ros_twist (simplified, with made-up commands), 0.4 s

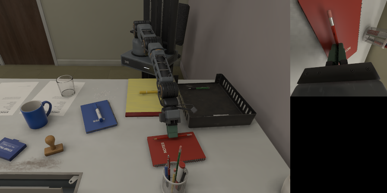R 600 535 36, 45 42 -79, 57 54 62, 6. Camera 1138 759 629, -68 -46 -57, -56 83 0

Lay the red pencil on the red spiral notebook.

twist: {linear: {x: 0.001, y: 0.001, z: -0.013}, angular: {x: 0.00, y: 0.00, z: 0.00}}
gripper: {position: 0.000}
